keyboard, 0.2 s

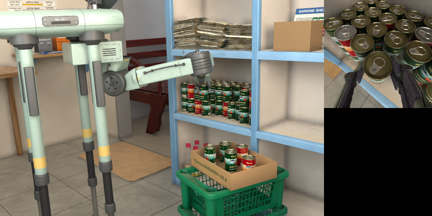R 219 351 1950, 15 71 69, 98 0 -22, 52. Base. Camera 984, -1 23 97, 100 5 0

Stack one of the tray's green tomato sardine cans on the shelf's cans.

> d1 f6 w5 z10
